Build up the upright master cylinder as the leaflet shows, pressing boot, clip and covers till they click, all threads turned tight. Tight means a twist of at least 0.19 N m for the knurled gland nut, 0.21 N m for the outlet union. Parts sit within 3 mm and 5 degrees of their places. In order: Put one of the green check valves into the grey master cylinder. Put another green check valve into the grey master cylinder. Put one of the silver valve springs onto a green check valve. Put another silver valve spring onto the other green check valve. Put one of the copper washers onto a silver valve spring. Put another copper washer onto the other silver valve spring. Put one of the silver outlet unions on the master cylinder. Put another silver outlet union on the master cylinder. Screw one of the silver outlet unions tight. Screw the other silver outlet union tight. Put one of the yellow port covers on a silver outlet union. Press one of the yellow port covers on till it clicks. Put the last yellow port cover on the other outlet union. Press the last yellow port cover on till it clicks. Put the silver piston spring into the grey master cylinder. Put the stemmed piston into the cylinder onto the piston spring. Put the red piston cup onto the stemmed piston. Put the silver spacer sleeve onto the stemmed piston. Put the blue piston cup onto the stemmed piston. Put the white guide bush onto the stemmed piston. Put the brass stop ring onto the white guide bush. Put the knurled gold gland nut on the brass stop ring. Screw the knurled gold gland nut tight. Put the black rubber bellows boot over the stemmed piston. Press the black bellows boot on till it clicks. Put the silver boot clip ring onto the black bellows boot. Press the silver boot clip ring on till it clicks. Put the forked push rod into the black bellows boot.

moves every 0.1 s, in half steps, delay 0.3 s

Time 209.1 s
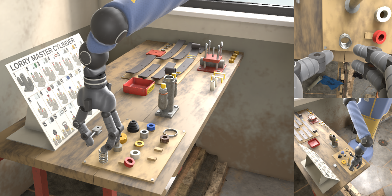C525 R467640475500600500592500461033t500471677i515527678m485527678e552526541

R504498503
hold
hold
R509512509
R511524518
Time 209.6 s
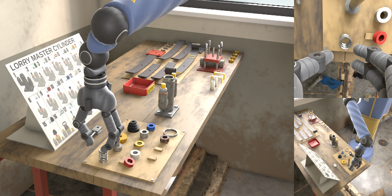C525 R467640475500600500592500461033t500471677i515527678m485527678e552526541

R511532522
R510528514
R509526508
R506518503
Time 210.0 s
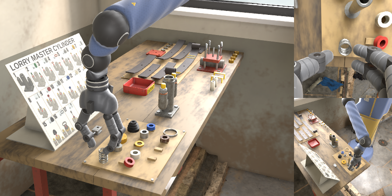C525 R468643478500600500592500461033t500471677i515527678m485527678e551526544

R504510499
hold
hold
hold
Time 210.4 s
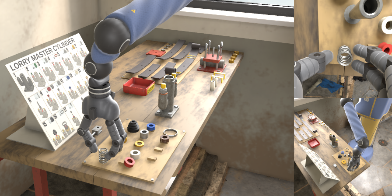C525 R469649479500600500592500461033t500471677i515527678m485527678e550529547

hold
hold
hold
R502496498
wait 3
Rt500505500i500495500m500495500
hold
Rt500505500i500495500m500495500
Rt500505500i500495500m500495500
